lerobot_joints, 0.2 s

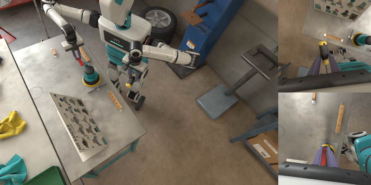R joints 119 65 -98 135 -69 95 7, 304 -241 198, 0 -1 -100, -89 45 -1, 18. L joints 146 53 -109 117 -49 100 62, 317 228 327, 0 0 -100, 0 -100 0, 32. Torso joints 394. Base. Camera 824 468 1203, -44 -16 -88, -49 87 8
{"right_j1.pos": 118.5, "right_j2.pos": 64.7, "right_j3.pos": -98.0, "right_j4.pos": 134.8, "right_j5.pos": -69.3, "right_j6.pos": 94.7, "right_j7.pos": 6.6, "right_grip.pos": 14, "left_j1.pos": 146.4, "left_j2.pos": 53.5, "left_j3.pos": -109.0, "left_j4.pos": 117.4, "left_j5.pos": -48.9, "left_j6.pos": 100.1, "left_j7.pos": 61.9, "left_grip.pos": 25, "t1.pos": 393.8, "forward.pos": 0.0, "left.pos": 0.0, "turn_left.pos": 0.0}

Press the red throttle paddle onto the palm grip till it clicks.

{"right_j1.pos": 117.6, "right_j2.pos": 59.4, "right_j3.pos": -97.7, "right_j4.pos": 134.0, "right_j5.pos": -68.9, "right_j6.pos": 91.9, "right_j7.pos": 10.6, "right_grip.pos": 0, "left_j1.pos": 146.5, "left_j2.pos": 53.3, "left_j3.pos": -108.9, "left_j4.pos": 117.3, "left_j5.pos": -48.7, "left_j6.pos": 100.1, "left_j7.pos": 61.9, "left_grip.pos": 0, "t1.pos": 393.4, "forward.pos": 0.0, "left.pos": 0.0, "turn_left.pos": 0.0}
